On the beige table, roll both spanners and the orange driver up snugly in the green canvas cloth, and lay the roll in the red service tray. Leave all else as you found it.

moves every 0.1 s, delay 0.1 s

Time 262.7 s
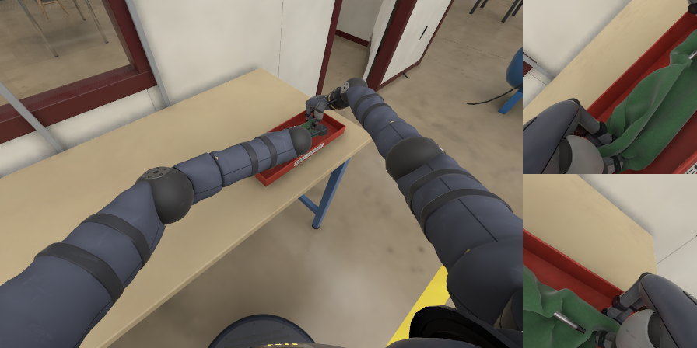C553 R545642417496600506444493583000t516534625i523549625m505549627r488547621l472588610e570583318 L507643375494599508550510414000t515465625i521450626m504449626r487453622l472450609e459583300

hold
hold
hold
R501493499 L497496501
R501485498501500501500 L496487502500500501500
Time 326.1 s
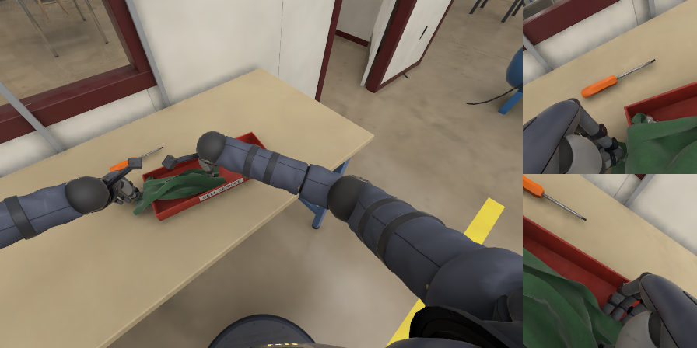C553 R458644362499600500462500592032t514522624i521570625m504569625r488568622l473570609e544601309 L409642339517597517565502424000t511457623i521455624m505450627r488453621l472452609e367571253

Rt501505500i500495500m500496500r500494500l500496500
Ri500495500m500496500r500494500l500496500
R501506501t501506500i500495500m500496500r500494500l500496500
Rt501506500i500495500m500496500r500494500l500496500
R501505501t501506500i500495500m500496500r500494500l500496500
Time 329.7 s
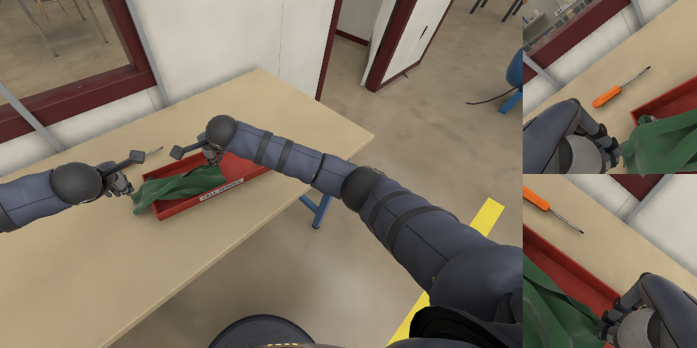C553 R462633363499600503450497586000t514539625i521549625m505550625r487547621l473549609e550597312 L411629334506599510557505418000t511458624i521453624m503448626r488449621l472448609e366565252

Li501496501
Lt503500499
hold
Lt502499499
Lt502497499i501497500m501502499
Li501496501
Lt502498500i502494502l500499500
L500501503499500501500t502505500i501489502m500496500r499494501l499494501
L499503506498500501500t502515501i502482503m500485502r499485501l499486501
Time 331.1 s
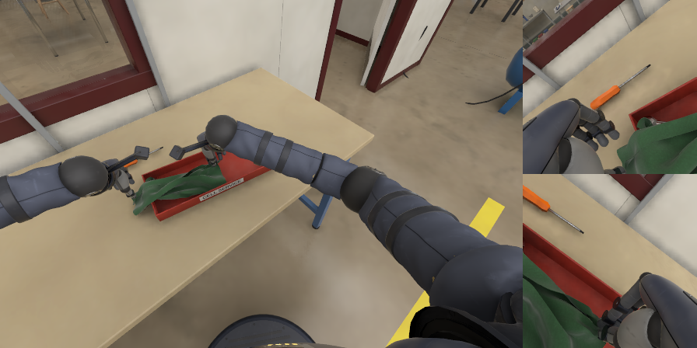C553 R462633362499600503450497586000t514540625i521549625m505550625r487547621l473549609e550597312 L410631337504600507558503418034t513478624i523428627m504430625r488430622l472428609e368566256

L498503507498499500500t501500500i499501499
L498504506498499500500t501499500
L498505506498499501500i499501500
L499509504
L500514501e503502505
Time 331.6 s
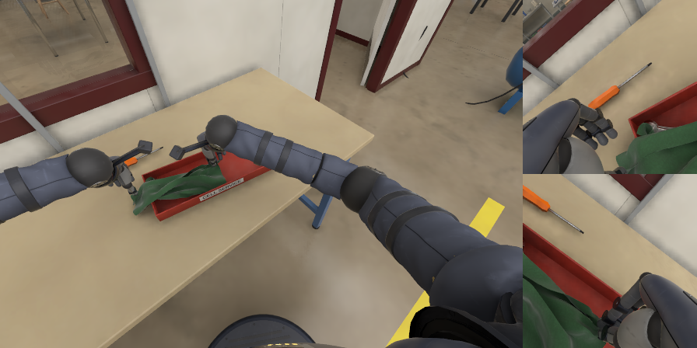C553 R462633363499600503450497586000t514540625i521549625m505550625r487547621l473549609e550597312 L409633341503600502559500419035t514479624i522428626m504428625r488428621l472426609e370567260

L500516499
L500515500
L501516499
L501513500
L500508500
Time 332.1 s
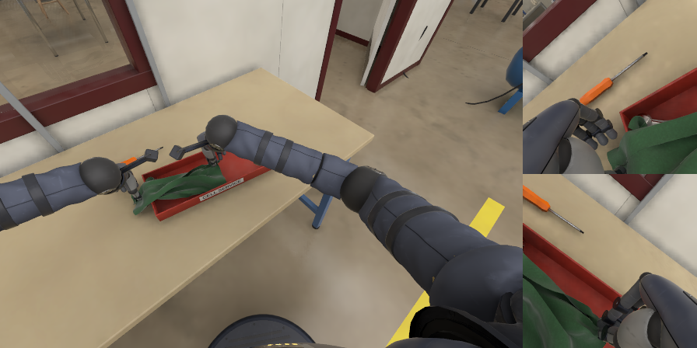C553 R462633363499600503450497586000t514540625i521549625m505550625r487547621l473549609e550597312 L409641341503600502559500419035t515478624i521429626m504428625r488428621l472426609e371569262

hold
hold
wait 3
L500500500
L500502500
L501504500
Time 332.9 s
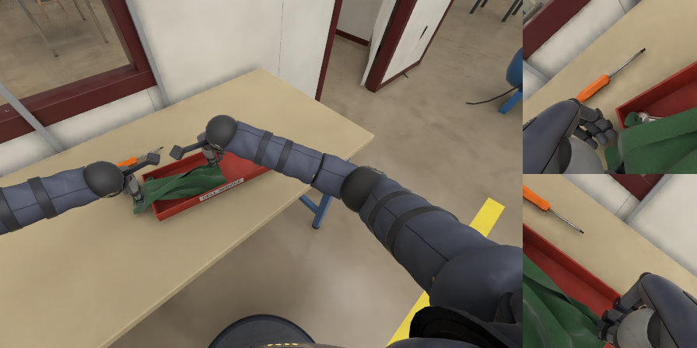C553 R462633363499600503450497586000t514540625i521549625m505550625r487547621l473549609e550597312 L409643341503600502559500419035t515478624i521429626m504428625r488428621l472426609e371570262

L501504500
L500504500
L500505499
hold
Lt501499501
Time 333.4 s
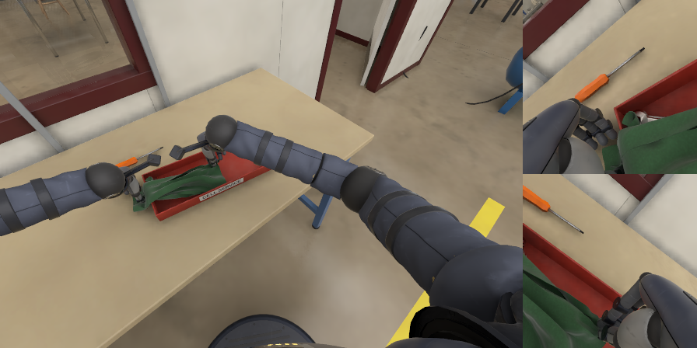C553 R462633363499600503450497586000t514540625i521549625m505550625r487547621l473549609e550597312 L409644341503600502559500419035t515478624i521429626m504429625r488428621l472426609e371571262

Lt501496501i500506500m500505500r500504500l500505500
hold
Lt500494500i500506500m500505500r500504500l500505500
L499505500t500494500i500506500m500505500r500504500l500505500
L499504500t501493500i500506500m500505500r500504500l500505500
Lt501493500i500506500m500505500r500504500l500506500
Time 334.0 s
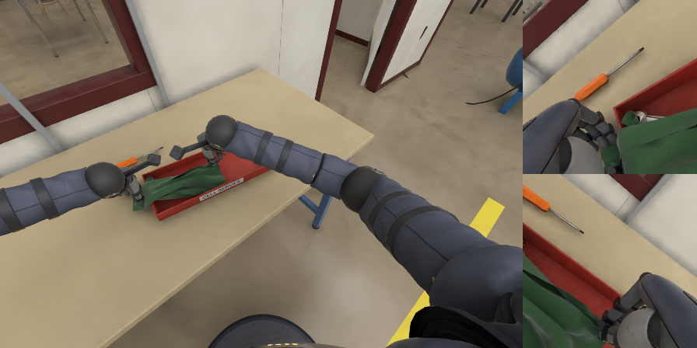C553 R462633363499600503450497586000t514540625i521549625m505550625r487547621l473549609e550597312 L409644341503600502559500419023t514474625i521437626m504435625r488434621l472433609e371570262

L499505500t501493500i500507500m500505500r500504500l500506500
Lt500493499i500507499m500505500r500504500l501506500
Lt500493499i500507499m500505500r500504500l501506500
L499504500t500493500i500506500m500505500r500504500l500506500
Lt500495500i500505500m500505500r500504500l500506500
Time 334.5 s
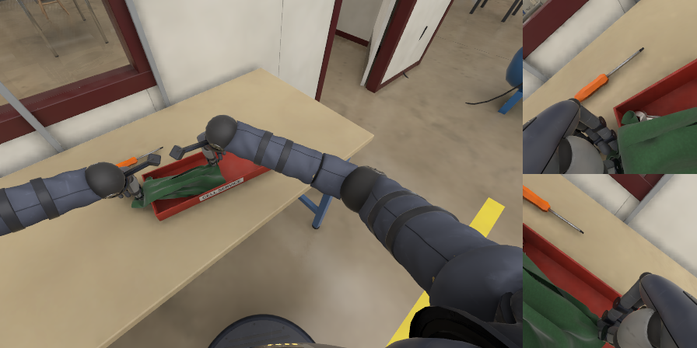C553 R462633363499600503450497586000t514540625i521549625m505550625r487547621l473549609e550597312 L409644341503600502559500419006t515466624i521447625m504443625r488440621l473442609e371571262

Lt500495500i500505499m500505500r500504500l500506500
L499505499t500493499i500505498m500506499r500504500l500506500
Lt500496500m500506500r500504500
Lt500497499m500506500r500504500
Lt501490497i499504499m500502499r500508500
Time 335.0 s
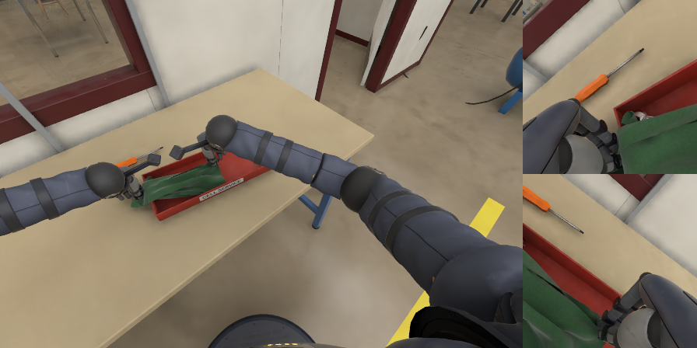C553 R462633363499600503450497586000t514540625i521549625m505550625r487547621l473549609e550597312 L409644341503600503559500419000t515464626i522450625m504450626r488446621l472451610e371571262

L499505499t502482494i498508497m500503497
Lt502476492i498511496m500504497
hold
hold
hold
L499496499i498512495
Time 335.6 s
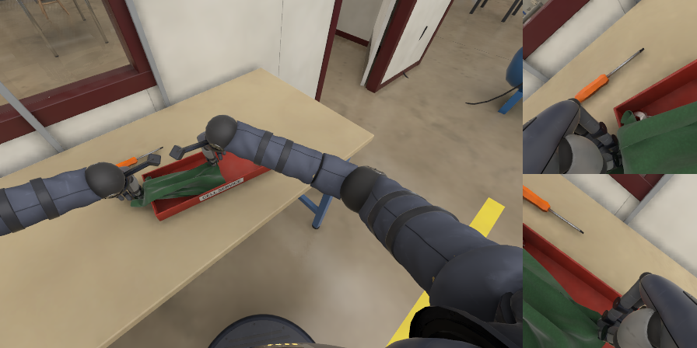C553 R462633363499600503450497586000t514540625i521549625m505550625r487547621l473549609e550597312 L409644341503600502559500419000t515462625i521449626m503450625r488453621l472451610e371571262

L499492497
L500487496
L501484494
L503482493502501500500t503479492
L503483491503502500500
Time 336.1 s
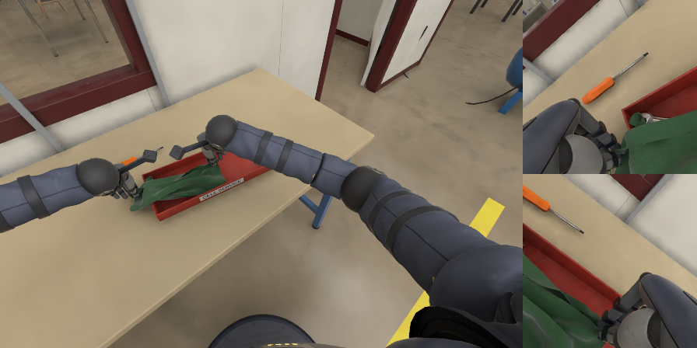C553 R462633363499600503450497586000t514540625i521549625m505550625r487547621l473549609e550597312 L409638339503600502559500419000t514461625i520448626m503450626r488453621l472451610e370569260

L503485490504502500500
L503487491503502500500
L502492495502501500500
hold
L500500500
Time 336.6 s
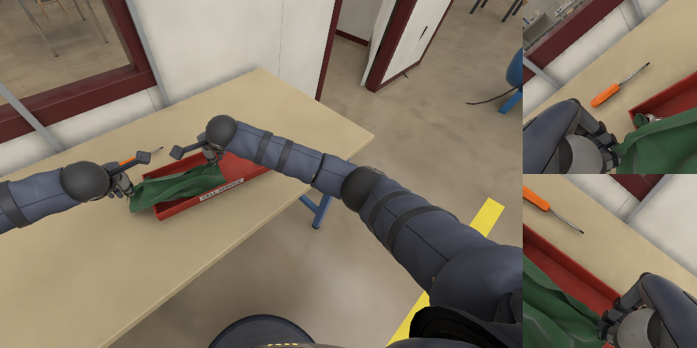C553 R462633363499600503450497586000t514540625i521549625m505550625r487547621l473549609e550597312 L411632335503600508557505418000t514461625i520448626m503450625r488453621l472451610e367566255

hold
hold
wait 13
R504493499501498501500 L504494496500502502500
R507486498502497501500 L508488492499503503500
R510482498502496501500 L511484491499504504500
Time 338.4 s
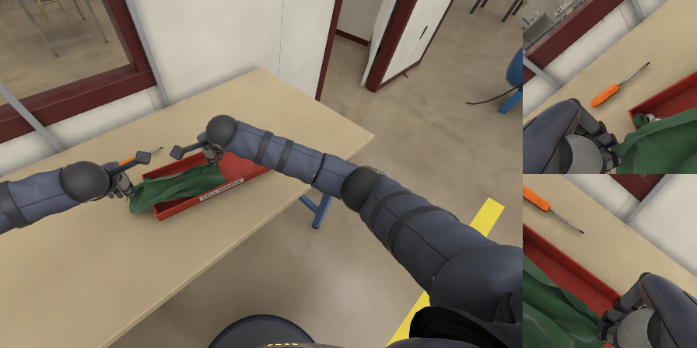C553 R463632362499600503449497586000t514540625i521549625m505550625r487547621l473549609e551597312 L411631334502600508556505417000t514461625i520448626m503450625r488453621l472451610e368566255

R510481498502495502500 L512484491500504504500
R510481499502496502500 L511484491500504504500e500492503
R510481499503497501500 L511483493500503504500
R510481498503498501500 L511481495501502503500
R510481498502499501500 L511481497502501502500
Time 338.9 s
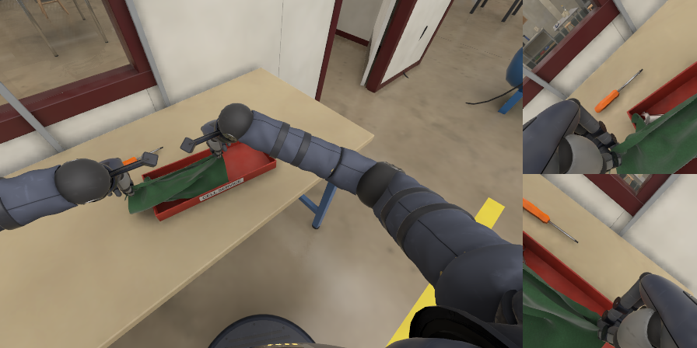C553 R468622362496600508443491582000t514539625i521549625m505550625r487547621l473549609e558595313 L417623330495600507550509414000t514461625i520448626m503450625r488453621l472451610e367563256

R510481498502500502500 L511481498502500501500
R510481498 L511481498502500501500
R510482498502500501500 L511480498502500502500
R511481498502500501500 L510481498502500502500
R510482498502500501500 L510482498502500501500
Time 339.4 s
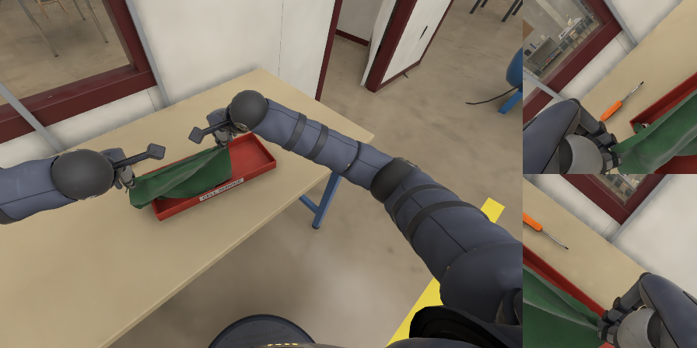C553 R473612361493599512443486581000t514539625i521549625m505550625r487547621l473549609e564593314 L422612329492599511549514414000t514461625i520448626m503450625r488453621l472451610e369561260

R508485498502500501500 L508484498502500501500
R504491499 L505490499
hold
hold
R500500500
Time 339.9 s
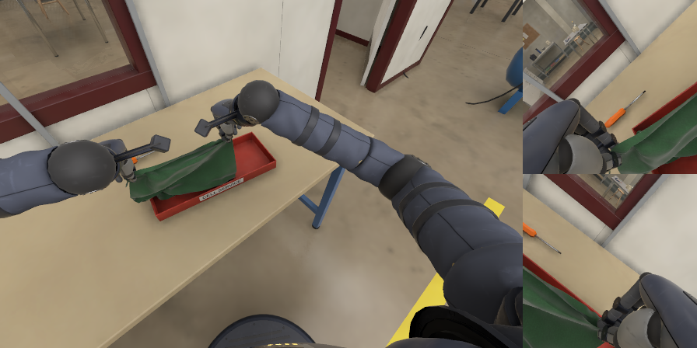C553 R476606360492599515443483581000t514539625i521548625m505550625r487547621l473549609e567591314 L426606328491599514548517414000t514461625i520448626m503450625r488453621l472451610e370559263

hold
hold
hold
hold
hold
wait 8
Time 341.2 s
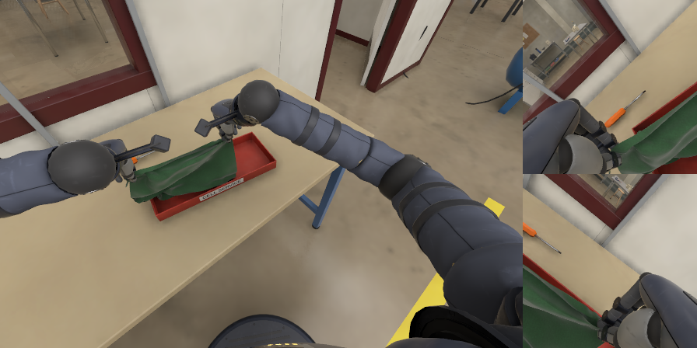C553 R476606360492599514443483581000t514539625i521548625m505550625r487547621l473549609e567591314 L425606328491599514548517414000t514461625i520448626m503450625r488453621l472451610e370559263

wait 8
R501494500501502501500 L499495504501501500500e500494500
R502487500501503501500 L499489507502503501500
R502483500502504501500 L498486509502505501500
R502483500502505501500e498491505 L498485509502505501500
R501483501502505501500 L497485510502505501500
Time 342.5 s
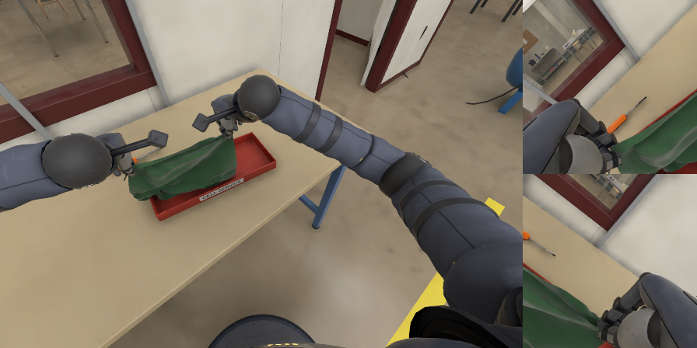C553 R477602360491598517446481582000t514539625i521548625m505550625r487547621l473549609e567590315 L425602331490598516545519413000t514461625i520448626m503450625r488453621l472451610e370557262

R502483501502505500500 L497485510502505501500
R502483501502505500500 L498485510502505500500
R502482501502505501500 L498486510502505500500
R502482500502505501500 L498486510502505501500
R502483500502505501500 L498485510502505501500
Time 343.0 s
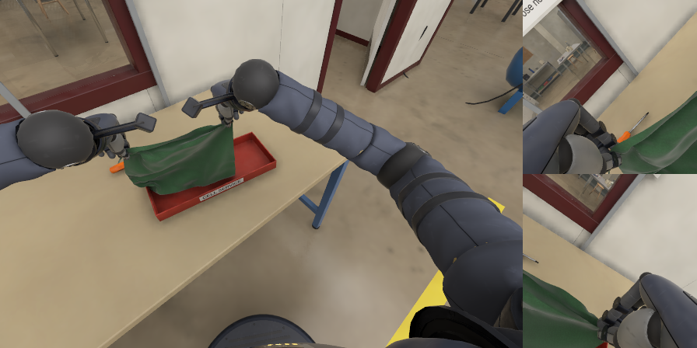C553 R478593361492597521455478586000t514539625i521548625m505549625r487547621l473549609e565586317 L424595336491597520536522409000t514461625i520448626m503450625r488453621l472451610e369554260

R502483501502505501500 L498485509502505501500
R502483501502505501500 L497485509502505501500
R502483501502504500500 L498486509502504501500
R501485500502504500500 L498487508502504501500
R501491500 L499492505
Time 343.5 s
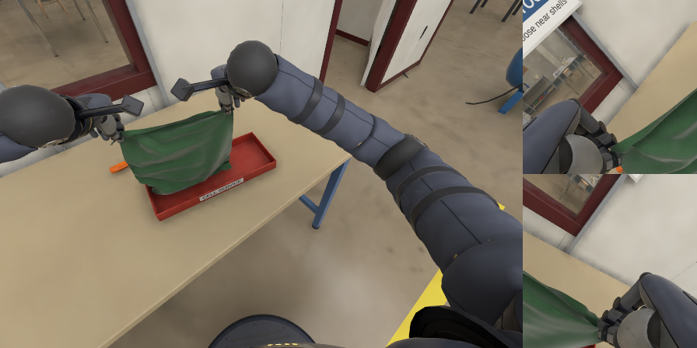C553 R479584362492596525463474589000t514539625i521548625m505549625r487547621l473549609e563582319 L422587342491597524528526408000t514461625i520448626m503450625r488453621l472451610e368552259

hold
L501500500
hold
hold
R500500500
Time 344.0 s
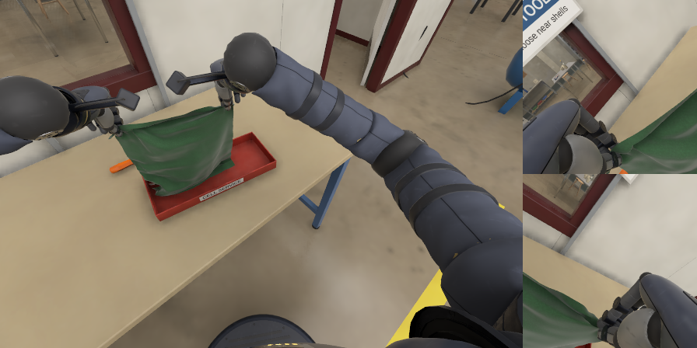C553 R479581362493596526465473590000t514539625i521549625m505549625r487547621l473549609e562581320 L422585343491596526526527407000t514461625i520448626m503450625r488453621l472451610e368552259

hold
hold
hold
hold
hold
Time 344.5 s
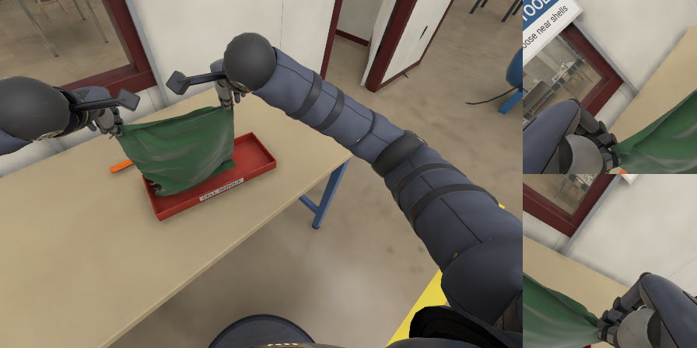C553 R479581362493596526465473590000t514539625i521549625m505549625r487547621l473549609e562581320 L422585343491596525526527407000t514461625i520448626m503450625r488453621l472451610e368552259

hold
hold
hold
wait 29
R501493499501500501500 L501493500501500500500
R502487498502500501500 L501487499502500500500
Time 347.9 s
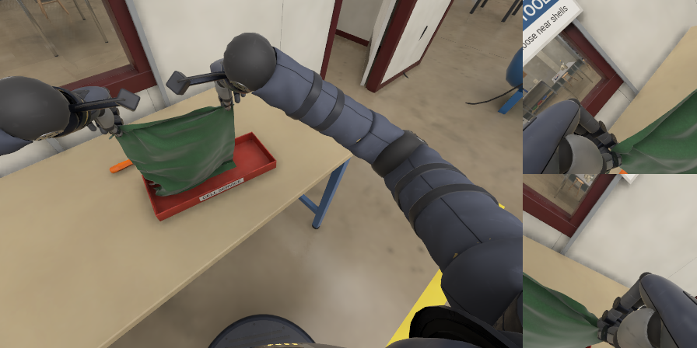C553 R479581362493596526465473590000t514539625i521549625m505549625r487547621l473549609e562581320 L422585343491596526526527407000t514461625i520448626m503450625r488453621l472451610e368552259

R503483498503501501500 L502483499503501501500e500492499
R503482498503501501500 L502482499503501501500e500491499
R502482498502501501500 L502482499503501501500
R502482498502500501500 L502482499503500501500
R502482498503500501500 L502482499503500501500
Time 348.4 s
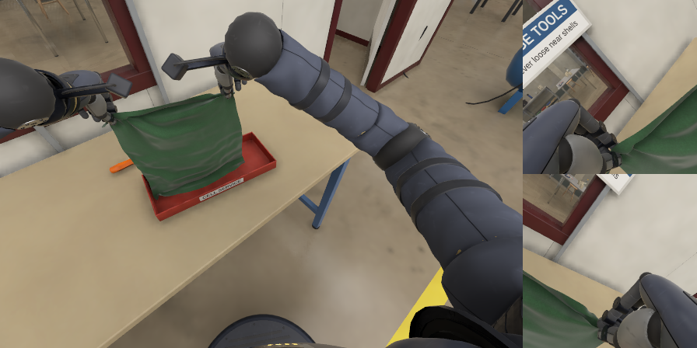C553 R480572361491595531466468589000t514539625i521548625m505549625r487547621l473549609e561577321 L423576343490595531524532408000t514461625i520448626m503450625r488453621l472451610e368548259

R502483498503501501500e501489503 L503482499502501501500
R502483498503501501500 L503483499502501501500
R502485498 L502484499503500501500
R502490499501500500500 L501491499
R501496500501500500500
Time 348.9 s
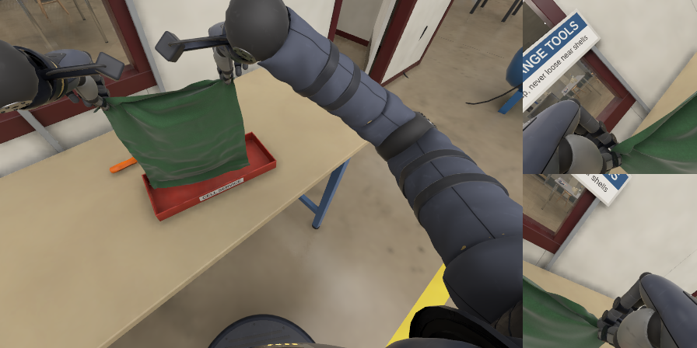C553 R481563360490593535468464587000t514539625i521548625m505549625r487547621l473549609e562572322 L424567343488593535523537410000t514461625i520448626m503450625r488453621l472451610e368546259

R500500500
hold
hold
hold
hold
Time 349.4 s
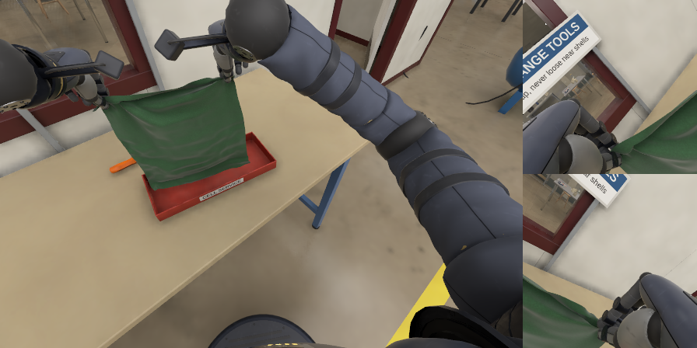C553 R481563360490593536468463587000t514539625i521548625m505549625r487547621l473549609e562572322 L424567343488593535523537410000t514461625i520448626m503450625r488453621l472451610e368545259

hold
hold
hold
hold
hold
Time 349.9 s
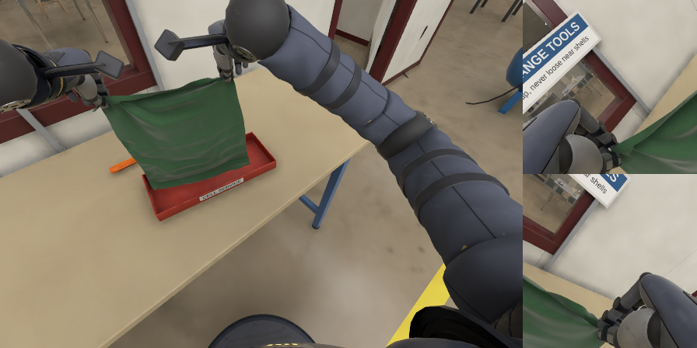C553 R481563360490593536467463587000t514539625i521548625m505549625r487547621l473549609e562572322 L424567343488593535523537410000t514461625i520448626m503450625r488453621l472451610e368545259

hold
hold
hold
R500491500 L500491500
R500481500 L500481500
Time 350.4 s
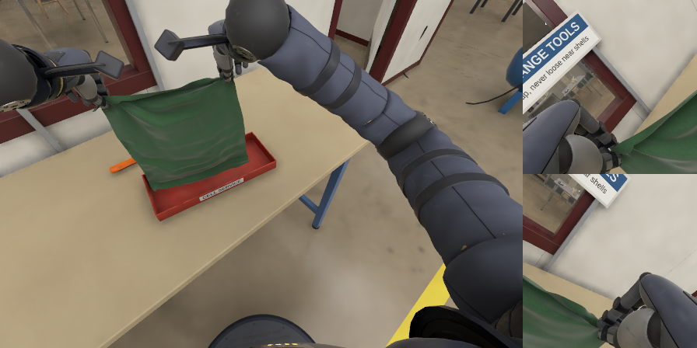C553 R481563360490593536467463587000t514539625i521548625m505549625r487547621l473549609e562572322 L424566343488593535523537410000t514461625i520448626m503450625r488453621l472451610e368545259

R502476498 L501476500
R505477496499499500500 L502476499
R512485490497497498500 L504478498499502500500e502488501
R521494484494495497500 L509481495497505500500
R526500480492493496500e522496498 L517489490494509500500
